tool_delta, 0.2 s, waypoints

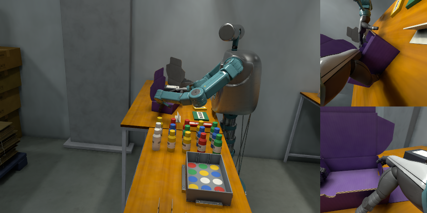R 146 608 1856, -52 73 -45, -72 -9 69, 96, tips 15 -32 111, 23 123 112, 3 128 111. L 39 641 1676, -19 93 31, -31 24 -92, 12, tips 15 -35 122, 21 -62 124, 4 -63 123. Base. Camera 658, 2 34 94, 100 -6 0

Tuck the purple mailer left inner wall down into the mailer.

R498501503501500500500t500500500i495504497m503496502 L500501501500500500488t504480492i500515494m500508498
